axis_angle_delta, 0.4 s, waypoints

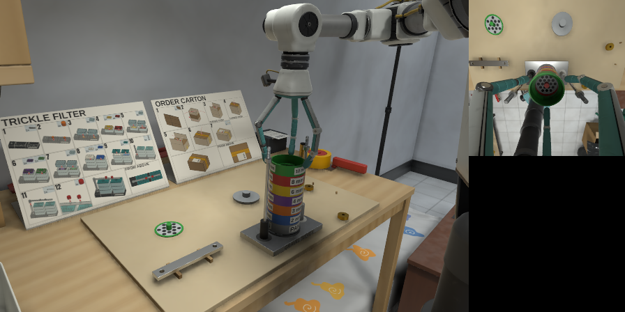R 314 -311 1035, 0 0 -100, -87 -50 0, 89, tips 0 -50 199, 44 25 199, -44 26 199. Base. Camera 204 441 1301, 29 -90 -33, -95 -31 2

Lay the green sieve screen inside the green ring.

position: 7.5 -2.2 2.1; rotation: 0.41 0.91 0.08 0.1; gripper: 5.2; thumb: 0.0 2.1 0.0; index: -1.7 -1.0 0.0; middle: 1.7 -1.0 0.0
base: 0.0 0.0 0.0
